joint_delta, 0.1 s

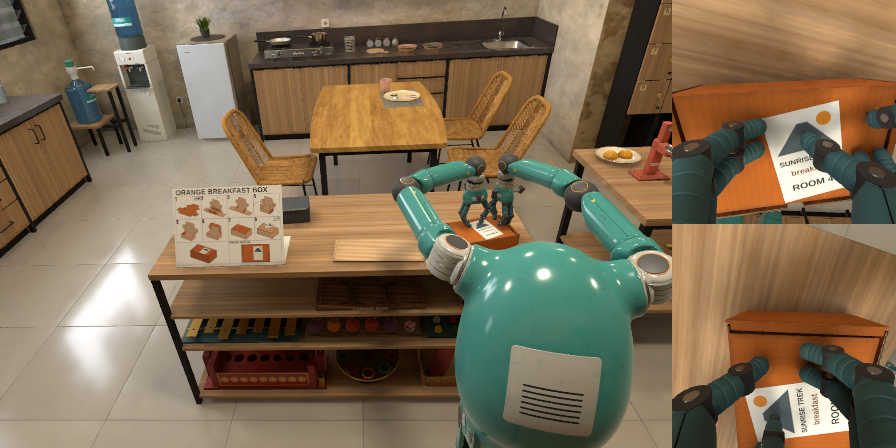R joints 129 13 -99 33 -63 85 13, 618 64 896, 1 1 -100, -85 -53 -1, 27, tips 0 -22 145, 12 22 147, -12 21 146. L joints 112 59 -75 85 -82 84 -17, 585 151 899, 5 -10 -99, 37 -92 11, 31, tips 0 24 145, 12 -24 146, -12 -25 147. Torso joints 388. Base. Camera -889 246 1813, 80 25 -54, 26 -96 -6

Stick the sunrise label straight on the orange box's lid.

R488481497461500509482511t500489502i500499500m500500500 L496491499489499493494497t500500500i500502501m500505500 T499 B500500500
